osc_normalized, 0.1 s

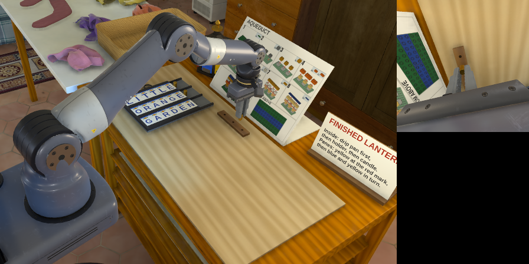R 701 -23 82, -1 0 -100, -99 11 1, 11. Base. Camera -182 -664 878, 56 53 -64, 72 -69 6

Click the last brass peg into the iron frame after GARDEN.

[-0.012, 0.133, 0.017, 0.000, 0.000, 0.000, 1.00, 0.000, 0.000, 0.000]
